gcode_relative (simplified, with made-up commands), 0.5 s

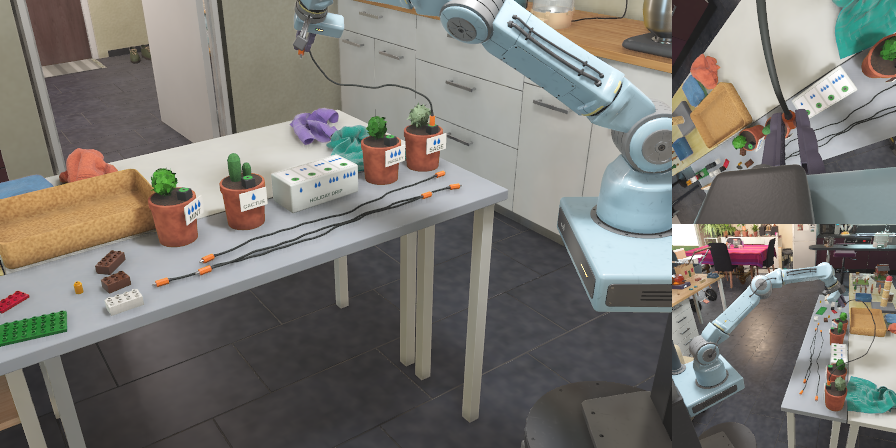R 742 -273 1141, 34 -46 -82, -94 -23 -26, 12. Base. Camera 536 1239 1484, 8 -88 -46, -100 -7 -4

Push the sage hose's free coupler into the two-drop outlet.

G91 G1 X4.7 Y-4.0 Z-44.4 A-3.7 B6.9 C18.8 S0.0
